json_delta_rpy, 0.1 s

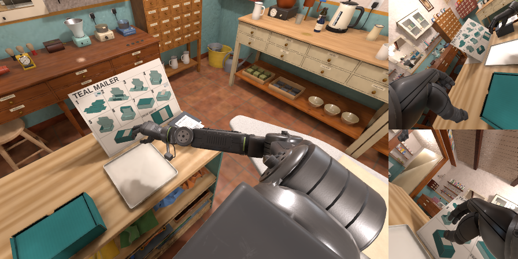R 568 -217 979, 59 35 -73, 67 29 69, 21, tips 13 22 105, 20 56 106, 5 56 106, -8 34 55, -18 33 50. L 544 227 1103, 11 -8 -99, -79 60 -14, 59, tips 13 -4 105, 18 -75 105, 3 -75 105, -11 -76 102, -23 -77 91. Base. Head -45 48. Camera 110 -56 1519, 47 -47 -74, -71 -71 0

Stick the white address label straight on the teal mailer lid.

{"right": {"position": {"x": -15.3, "y": -34.2, "z": -2.0}, "rotation": {"roll": -1.1, "pitch": -2.4, "yaw": -5.3}}}
